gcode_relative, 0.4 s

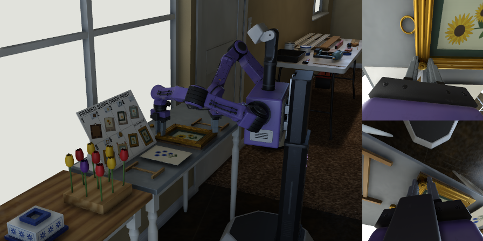R 314 22 45, 0 0 -100, -50 87 0, 25. L 566 158 45, 0 0 -100, -95 30 0, 24. Base. Camera -246 2170 881, 31 -89 -34, -94 -33 0

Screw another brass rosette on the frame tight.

T1 G91 G1 X-0.4 Y0.1 Z-0.1 A0.0 B0.0 C-11.3 S12.8
T2 G91 G1 X0.6 Y1.0 Z-0.1 A0.0 B-0.1 C-11.3 S12.7
